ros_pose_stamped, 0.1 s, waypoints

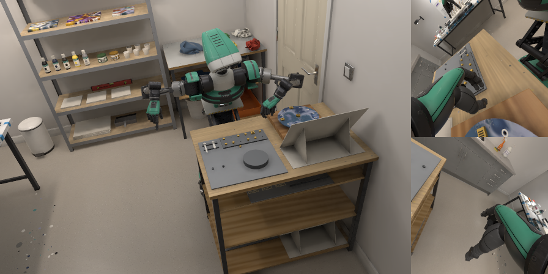R 400 -475 178, 0 0 -100, 94 -35 0, 70, tips 15 -12 123, 16 102 125, 6 44 74, -10 40 66, -22 39 60. L 443 195 96, -1 0 -100, -1 100 1, 29, tips 15 -25 124, 24 -69 125, 6 -69 125, -10 -40 66, -21 -39 60. Base. Camera 2096 -417 1246, -80 10 -59, 21 97 -12
right_pose: {position: {x: 0.3995, y: -0.4749, z: 0.1778}, orientation: {x: 0.820, y: 0.572, z: -0.003, w: 0.001}}
right_gripper: {position: 0.0701}
right_thumb: {thumb_x: 0.0153, thumb_y: -0.0120, thumb_z: 0.1231}
right_index: {index_x: 0.0155, index_y: 0.1024, index_z: 0.1248}
right_middle: {middle_x: 0.0063, middle_y: 0.0438, middle_z: 0.0742}
right_ring: {ring_x: -0.0097, ring_y: 0.0398, ring_z: 0.0665}
right_little: {little_x: -0.0216, little_y: 0.0391, little_z: 0.0601}
left_pose: {position: {x: 0.4435, y: 0.1949, z: 0.0960}, orientation: {x: 0.005, y: -1.000, z: -0.002, w: 0.006}}
left_gripper: {position: 0.0288}
left_thumb: {thumb_x: 0.0151, thumb_y: -0.0251, thumb_z: 0.1240}
left_index: {index_x: 0.0238, index_y: -0.0687, index_z: 0.1251}
left_middle: {middle_x: 0.0062, middle_y: -0.0690, middle_z: 0.1251}
left_ring: {ring_x: -0.0096, ring_y: -0.0402, ring_z: 0.0662}
left_little: {little_x: -0.0213, little_y: -0.0389, little_z: 0.0599}
base: {forward: 0.0000, left: 0.0000, turn_left: 0.000}

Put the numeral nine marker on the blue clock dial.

right_pose: {position: {x: 0.4005, y: -0.4753, z: 0.1766}, orientation: {x: 0.818, y: 0.575, z: 0.000, w: -0.004}}
right_gripper: {position: 0.0698}
right_thumb: {thumb_x: 0.0157, thumb_y: -0.0116, thumb_z: 0.1231}
right_index: {index_x: 0.0154, index_y: 0.1053, index_z: 0.1237}
right_middle: {middle_x: 0.0064, middle_y: 0.0437, middle_z: 0.0749}
right_ring: {ring_x: -0.0097, ring_y: 0.0399, ring_z: 0.0664}
right_little: {little_x: -0.0214, little_y: 0.0391, little_z: 0.0600}
left_pose: {position: {x: 0.4625, y: 0.1398, z: 0.0960}, orientation: {x: 0.018, y: -1.000, z: 0.000, w: 0.004}}
left_gripper: {position: 0.0290}
left_thumb: {thumb_x: 0.0153, thumb_y: -0.0250, thumb_z: 0.1240}
left_index: {index_x: 0.0238, index_y: -0.0682, index_z: 0.1251}
left_middle: {middle_x: 0.0061, middle_y: -0.0683, middle_z: 0.1251}
left_ring: {ring_x: -0.0097, ring_y: -0.0399, ring_z: 0.0658}
left_little: {little_x: -0.0211, little_y: -0.0390, little_z: 0.0600}
base: {forward: 0.0000, left: 0.0001, turn_left: 0.000}
